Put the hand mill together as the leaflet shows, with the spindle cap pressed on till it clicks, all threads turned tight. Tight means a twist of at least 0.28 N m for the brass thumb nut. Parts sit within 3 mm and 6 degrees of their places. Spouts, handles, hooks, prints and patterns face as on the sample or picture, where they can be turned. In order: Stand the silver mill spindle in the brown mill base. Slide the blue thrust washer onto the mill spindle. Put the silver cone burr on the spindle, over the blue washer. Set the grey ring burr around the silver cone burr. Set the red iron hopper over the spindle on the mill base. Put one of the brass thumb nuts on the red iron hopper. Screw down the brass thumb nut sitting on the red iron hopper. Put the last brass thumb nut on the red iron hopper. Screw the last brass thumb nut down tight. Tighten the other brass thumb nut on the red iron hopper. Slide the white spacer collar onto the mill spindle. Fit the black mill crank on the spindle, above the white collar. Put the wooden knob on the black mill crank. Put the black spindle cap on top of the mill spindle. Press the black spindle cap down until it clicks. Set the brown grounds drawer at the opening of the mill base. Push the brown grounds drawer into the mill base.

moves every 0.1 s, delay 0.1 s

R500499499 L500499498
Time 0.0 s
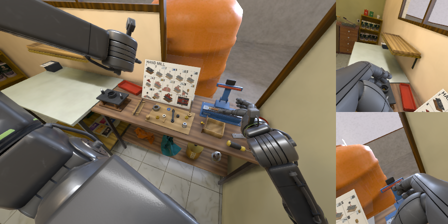C548 R561575329456540581586493550081t513490603i518589604m503590605r489590602l476588586e597606234 L463546362523556580596500472081t513510603i518411604m503411605r489410602l476412586e418492286 E534547

B500502501
B501508502
B502516504
B503524507
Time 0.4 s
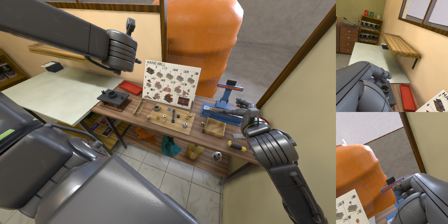C547 R561574329456539581586493550081t513490603i518589604m503590605r489590602l476588586e596606234 L463545362523556580596500472081t513510603i518411604m503411605r489410602l476412586e418492286 E534547

B503532510
B504539512
B505546513
L498500500 B506552515
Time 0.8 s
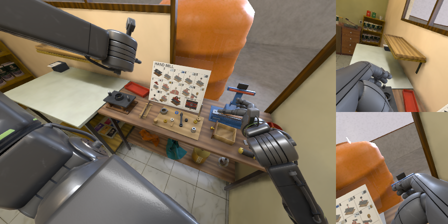C547 R561574329456539581586493550081t513490603i518589604m503590605r489590602l476588586e598606233 L463546362523556580596500472081t513510603i518411604m503411605r489410602l476412586e420492285 E534547

R499500499 B506557517
B506562518
B506565519
B506567519
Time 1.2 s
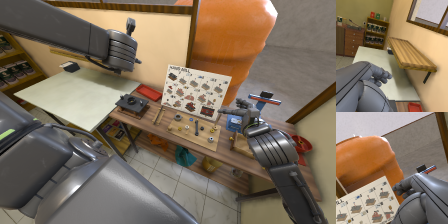C548 R561575328456540581586493550081t513490603i518589604m503590605r489590602l476588586e596606234 L463546362523556580596500472081t513510603i518411604m503411605r489410602l476412586e418492286 E534547

B507568520
B507569520
B507569520
B506567520
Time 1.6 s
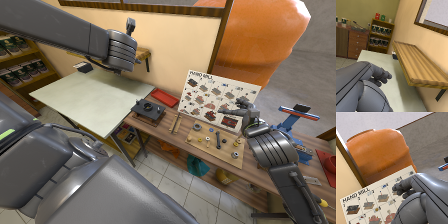C548 R561575328456540581586493550081t513490603i518589604m503590605r489590602l476588586e600606231 L463546362523556580596500472081t513510603i518411604m503411605r489410602l476412586e421492284 E534547

B506565519
B506561518
B506556516
B506551515
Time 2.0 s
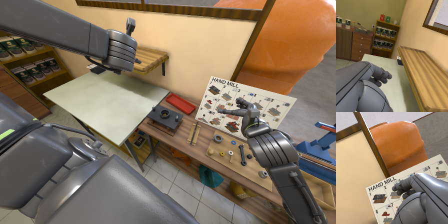C548 R562574328456540581586493550081t513490603i518589604m503590605r489590602l476588586e600606231 L463546362523556580596500472081t513510603i518411604m503411605r489410602l476412586e421492284 E534547

B505545513
B504538511
B503530509
B502523507
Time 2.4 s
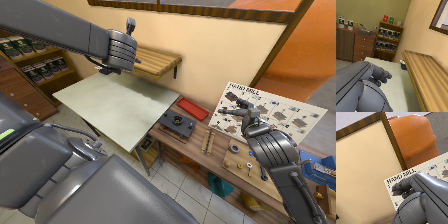C548 R562575328456540581586493550081t513490603i518589604m503590605r489590602l476588586e599606232 L463546362523556580596500472081t513510603i518411604m503411605r489410602l476412586e420492284 E534547

B502515505
B501507502
hold
hold
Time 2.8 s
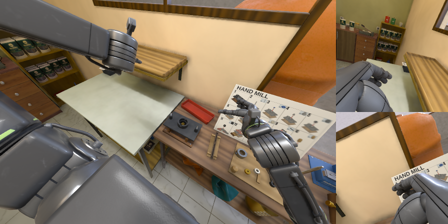C548 R562575328456540581586493550081t513490603i518589604m503590605r489590602l476588586e598606233 L464546362523556580596500472081t513510603i518411604m503411605r489410602l476412586e419492285 E534547

hold
hold
hold
hold
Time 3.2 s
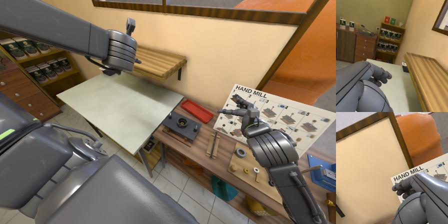C548 R561575329456540581586493550081t513490603i518589604m503590605r489590602l476588586e597606234 L463546362523556580596500472081t513510603i518411604m503411605r489410602l476412586e418492286 E534547

hold
hold
E493500
E471499
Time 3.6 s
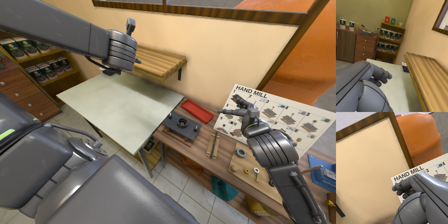C548 R561575329456540581586493550081t513490603i518589604m503590605r489590602l476588586e597606234 L463546362523556580596500472081t513510603i518411604m503411605r489410602l476412586e418492286 E534547

E438498
E404496
E381496
E375495
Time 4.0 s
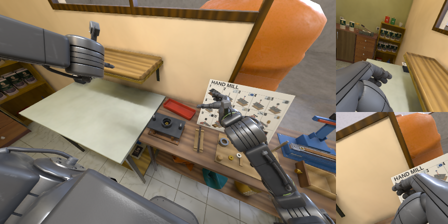C547 R535575340437540567571493570081t513490603i518589604m503590605r489590602l476588586e593606258 L432546348503556583600500497081t513510603i518411604m503411605r489410602l476412586e407492263 E519547

E389496
E419497
hold
hold
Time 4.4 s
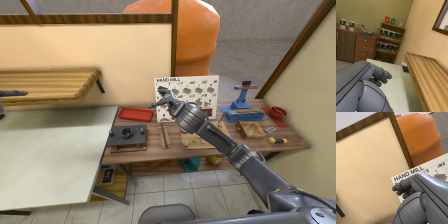C546 R486575344415540534534493594081t513490603i518589604m503590605r489590602l476588586e574607294 L389546307467556576592500540081t513510603i518411604m503411605r489410602l476412586e403493219 E494546

hold
hold
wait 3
R501497499 L501497499
R501490499e500491500 L501490499e500491501
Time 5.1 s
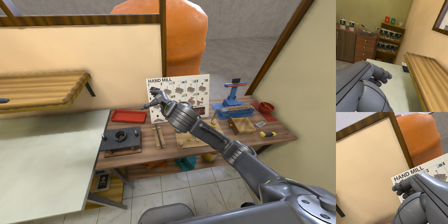C546 R481575343413540530530493595081t513490603i518589604m503590605r489590602l476588586e571607297 L386546302464556575590500544081t513510603i518411604m503411605r489410602l476412586e404493215 E491546

R501482499e500482500 L501481499e500482501
R501475499e500475499 L501475499e499474502
R501475499e501475499 L501475498e499474502
R501481499e500481499 L501481498e499480502
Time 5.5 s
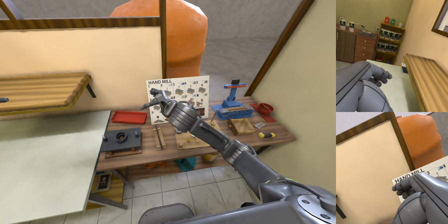C546 R481575343413540530530493595081t513490603i518589604m503590605r489590602l476588586e571606297 L386546302464556575590500544081t513510603i518411604m503411605r489410602l476412586e404493214 E491546

Re500489500 L501489499
hold
hold
hold
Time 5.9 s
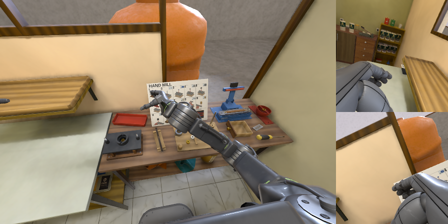C546 R481575343413540530530493595081t513490603i518589604m503590605r489590602l476588586e571607297 L386546302464556575590500544081t513510603i518411604m503411605r489410602l476412586e404493215 E491546

hold
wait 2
Ri501500500r500491501l500498501
Rm501500500r500464495l502480506
Ri502500500m502500500r502446473l505455497
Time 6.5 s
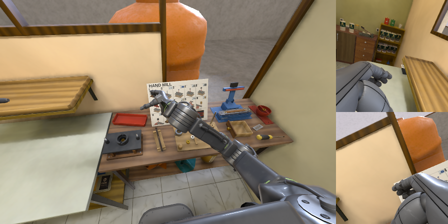C546 R481575343413540530530493595081t513490603i518589604m503590605r489588602l476587586e571607297 L386546302464556575590500544081t513510603i518411604m503411605r489410602l476412586e404493215 E491546

Rr502456456l506448473
Rl504467460
Rl502489468
Rl500500488
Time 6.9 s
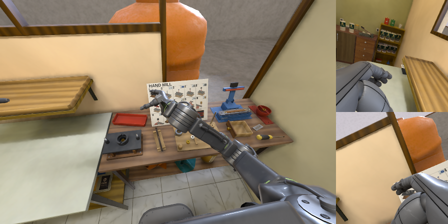C546 R481575343413540530530493595081t513490603i520589604m505590605r491533561l482532558e571607297 L386546302464556575590500544081t513510603i518411604m503411605r489410602l476412586e404493215 E491546

Rr500500498l501500498
R503502500500500499500r500500498l500500498
R510510504497499497500e507503494
R524525510494498493500r500500498e516507486
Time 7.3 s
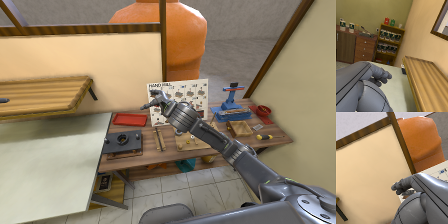C546 R481575343413540530530493595081t513489603i520589604m505590605r491533558l482532551e571607297 L386546302464556575590500544081t513510603i518411604m503411605r489410602l476412586e404493215 E491546

R543542516489497488500e528512475
R564559518485494483500e540514463
R584570515482491481500r500501499e551512452
R602572507482487482500e560506442
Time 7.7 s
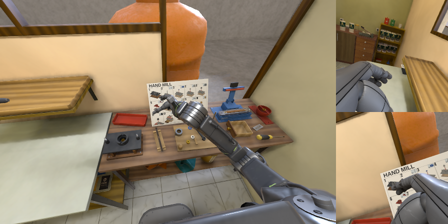C546 R495589348418554521525501597081t513489603i520589604m505590605r491533557l482532550e578609290 L386546302464556575590500544081t513510603i518411604m503411605r489410602l476412586e404493214 E491546

R614565496485484484500e565498436
R619549486490482487500e566487434
R617529479496481490500e563476437
R608508476502481493500e558467443
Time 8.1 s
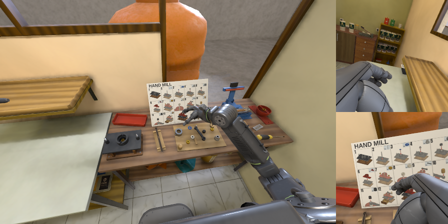C546 R533610345428569496508514599081t513489603i520589604m505590605r491534556l482532550e602609267 L386546302464556575590500544081t513510603i518411604m503411605r489410602l476412586e404493214 E491546

R593490476507482495500e550462452
R575479480510483496500e541461463
R556474485511486497500e531465474
R537477490509489498500e522472483
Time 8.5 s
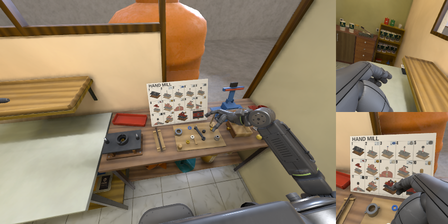C546 R559607339432573490491505599081t513489603i520589604m505590605r491534556l482532550e616598253 L386546302464556575590500544081t513510603i518411604m503411605r489410602l476412586e403493215 E491546

R521484494e513482491
R510491496503497499500
hold
hold
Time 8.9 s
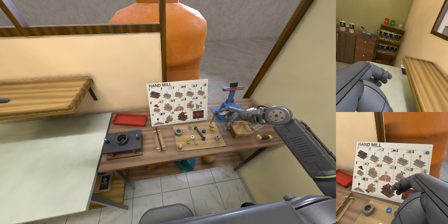C546 R565603338434574490485500599081t513489603i520589604m505590605r491534556l482532550e619593251 L386546302464556575590500544081t513510603i518411604m503411605r489410602l476412586e403493215 E491546

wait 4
R499499498
hold
hold
hold
R502502503500501499500t500503501i500495501m500497500
R506506508500503498500t500508501i500489501m500492500
R513514519500506497500t500512501i500486501m500488500
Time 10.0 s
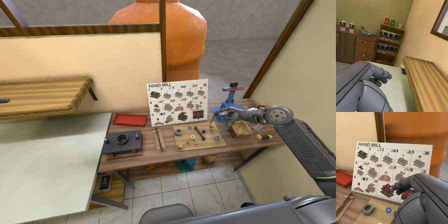C546 R565603338434575490486501599081t513491604i520586605m505588605r491534556l482532550e619593251 L386546302464556575590500544081t513510603i518411604m503411605r489410602l476412586e404493215 E491546

R519521528500510495500t500512500i500488500m500488500
R524527538500513494500t500511500i500489500m500488500
R528531543500515493500t500512500i500489500m500488500
R530534546500517492500t500514500i500489500m500488500
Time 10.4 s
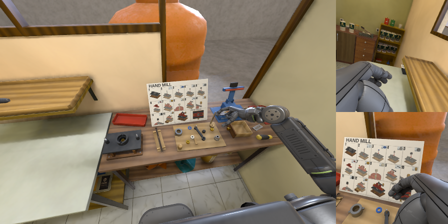C546 R570609345437577495494501600057t513504604i520572606m505575605r491534556l482532550e619593254 L386546302464556575590500544081t513510603i518411604m503411605r489410602l476412586e404493215 E491546

R531535547500517491500t500513500i500490500m500488500
R531535547500517491500i500494500m500495500
R530535547500517491500t500503500m500495500
R527536544501516492500t500501499i500497499
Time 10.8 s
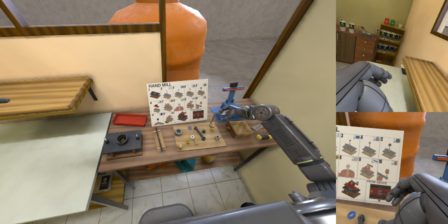C546 R579620360443582504511502599029t513518605i520559606m505561605r491534556l482532550e616594262 L386546302464556575590500544081t513510603i518411604m503411605r489410602l476412586e404493215 E491546

R523536538501514493500t501510497i499493498m500493498r500500498l500501498
R516532526501510495500t500502500i500498500m500499500r500500499l500501500
R509526515t500509499i500497500m500496499r500500498l500501499
R504516506t499496502i501504501m500502501r500500501l501500501
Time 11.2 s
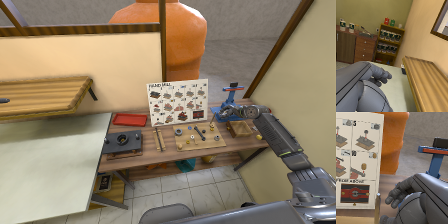C546 R587631373450586512525501597018t513525603i519554604m505556604r491534555l482533549e611598270 L386546302464556575590500544081t513510603i518411604m503411605r489410602l476412586e404493215 E491546

hold
R500503500500501499500
Rt500497500
hold
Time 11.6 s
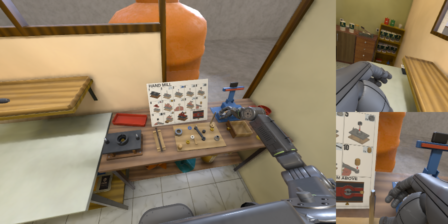C546 R589635375452587514528500596024t512521605i520558605m505558605r492534556l482533550e609599271 L386546302464556575590500544081t513510603i518411604m503411605r489410602l476412586e404493215 E491546

hold
R499502500
R498506501
R496513504
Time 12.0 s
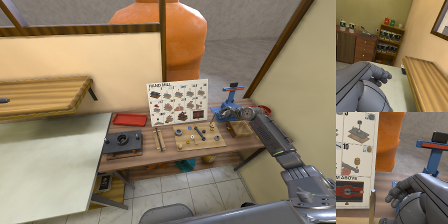C546 R588636375452587514528500596025t512520605i520558605m505558605r492534556l482533550e608600271 L386546302464556575590500544081t513510603i518411604m503411605r489410602l476412586e404493215 E491546

R494519507
R492523509
R489523509
R487519508
